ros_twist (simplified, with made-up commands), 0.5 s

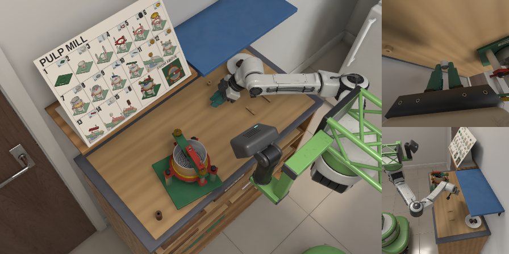R 852 -53 121, 36 45 -82, -79 62 -1, 18. Base. Camera 259 621 1359, 39 -36 -85, -67 -74 0

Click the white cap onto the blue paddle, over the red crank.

twist: {linear: {x: -0.107, y: 0.212, z: 0.138}, angular: {x: 0.00, y: 0.00, z: 0.68}}
gripper: {position: 0.000}
cmd_vel: {linear: {x: 0.000, y: 0.000}, angular: {z: 0.000}}
